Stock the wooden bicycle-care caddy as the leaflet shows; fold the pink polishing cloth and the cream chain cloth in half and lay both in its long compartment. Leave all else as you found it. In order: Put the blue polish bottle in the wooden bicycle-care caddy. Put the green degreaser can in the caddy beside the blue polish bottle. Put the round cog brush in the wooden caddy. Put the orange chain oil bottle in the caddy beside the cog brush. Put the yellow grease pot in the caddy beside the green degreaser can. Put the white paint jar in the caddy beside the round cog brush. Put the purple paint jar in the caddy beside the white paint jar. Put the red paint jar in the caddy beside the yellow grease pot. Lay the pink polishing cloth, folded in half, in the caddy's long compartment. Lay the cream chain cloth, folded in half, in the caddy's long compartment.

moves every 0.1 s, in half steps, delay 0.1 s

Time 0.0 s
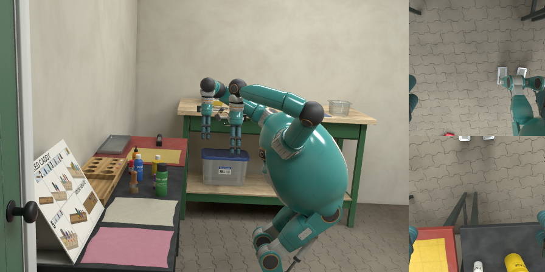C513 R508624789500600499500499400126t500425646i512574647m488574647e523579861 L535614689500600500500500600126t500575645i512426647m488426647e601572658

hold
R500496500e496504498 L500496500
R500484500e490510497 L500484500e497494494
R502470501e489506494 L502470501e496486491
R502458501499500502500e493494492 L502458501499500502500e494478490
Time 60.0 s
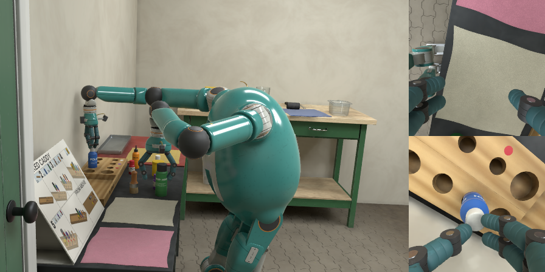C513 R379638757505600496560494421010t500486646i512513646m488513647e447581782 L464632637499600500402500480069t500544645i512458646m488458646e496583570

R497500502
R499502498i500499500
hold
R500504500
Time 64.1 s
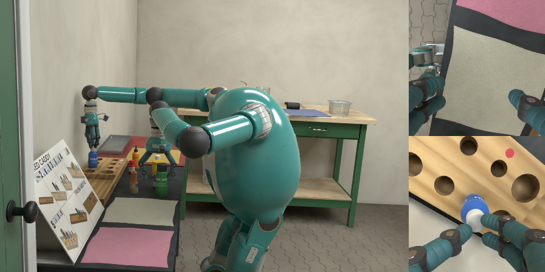C513 R380637758504600496560494421009t500487645i512512647m488513647e448581783 L465632637499600500402499480069t500544645i512458646m488458646e496583570

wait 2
R501504502
R503502501i500500499
R500502500
hold
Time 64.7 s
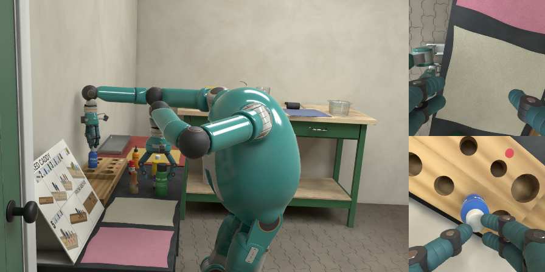C513 R380637758505600496561494421009t500486645i512512647m488513647e448581783 L465632637500600500402500480069t500544645i512458646m488458646e496584570

R500504500
hold
R500506500
R502504499i500500501
R502502499
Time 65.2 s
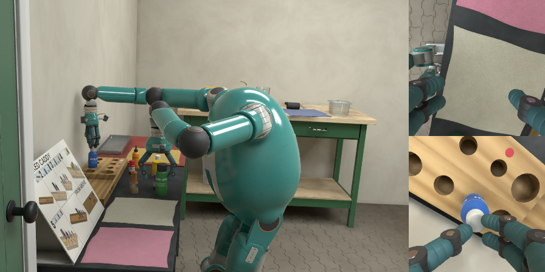C513 R380638758504600496561494421009t500487645i512513646m488513647e448582783 L465632637499600500402499480069t500544645i512458646m488458646e496583570

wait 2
R500504500
R500506500
Rt500498501
R503504498
R501502497i500500499
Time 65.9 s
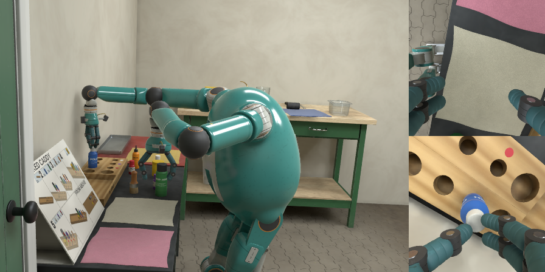C513 R380637758504600496561494421009t500486645i512513647m488513647e448582783 L465632637499600500402499480069t500544645i512458646m488458646e496583570

hold
R498504501
R500504500
R500506500t500499501i500500501
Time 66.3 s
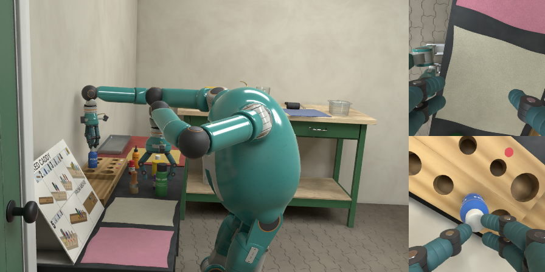C513 R380637758504600496560494421010t500486646i512512646m488513647e448582782 L465632637500600500402500480069t500544645i512458646m488458646e496583570

R502506499
R501502497
Rt500499500
hold
R500504500
R500506500
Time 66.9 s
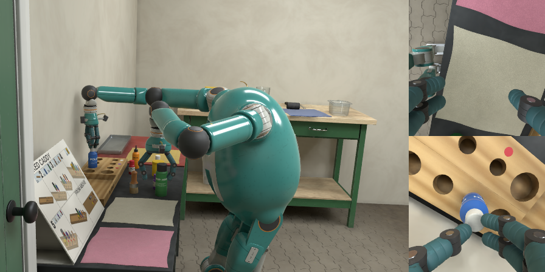C513 R379638758504600496560494421010t500486646i512513647m488513647e448582782 L465632637499600500402499480069t500544645i512458646m488458646e496583570

Rt500501500
R501504497
R500502496
R498502497i500500499
R499504498
R500506500
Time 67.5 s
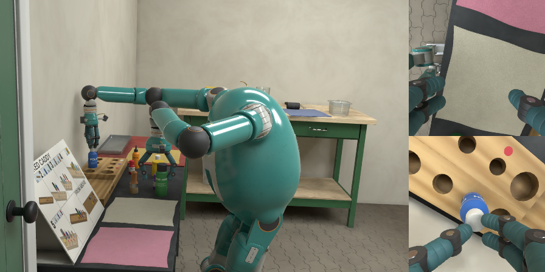C513 R379637757505600496560494420009t500487645i512513647m488513647e447582782 L464632637500600500402500480069t500544645i512458646m488458646e496583570

hold
R501506497
R500504496i500499500
R498502497
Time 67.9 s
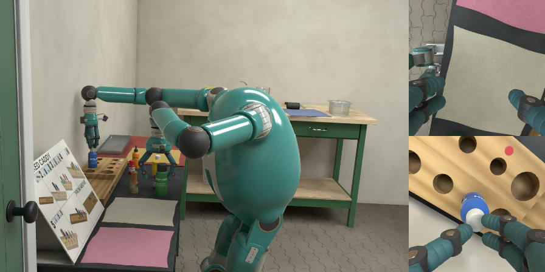C513 R379638757504600496560494420009t500487645i512513646m488513647e447582782 L465632637499600500402499480069t500544645i512458646m488458646e496583570

R497504499t500499501
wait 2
R500506500t500499500i500499500
hold
R499502498
R497502499
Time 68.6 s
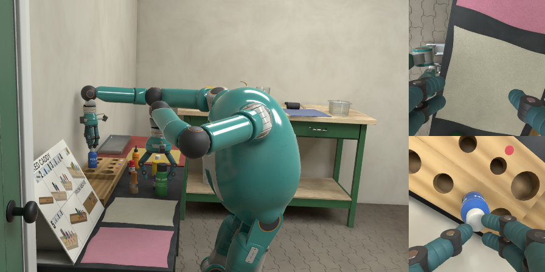C513 R379638757505600496560494421009t500487645i512513646m488513647e447582781 L465632637499600500402499480069t500544645i512458646m488458646e496583570

Ri500499501
hold
R500506500
Ri500499500
hold
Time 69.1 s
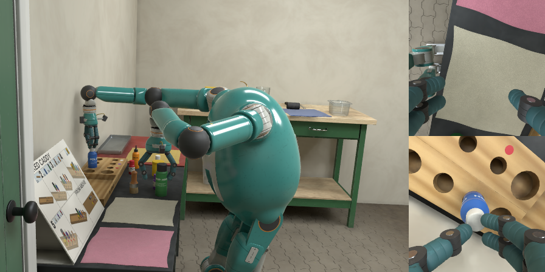C513 R379637757505600496560494421009t500486645i512512647m488513647e447582781 L465632637499600500402499480069t500544645i512458646m488458646e496583570

R496504500
hold
R497502502
R499500505
R498502504
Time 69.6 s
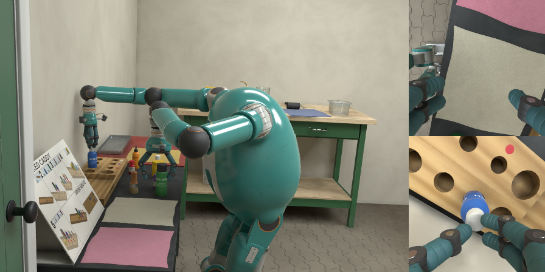C513 R378637757505600496560494421009t500486645i512512647m488513647e447581780 L465632637500600500402500480069t500544645i512458646m488458646e496583570

R498500501
R501498502
R499500503
R499498503i500499499
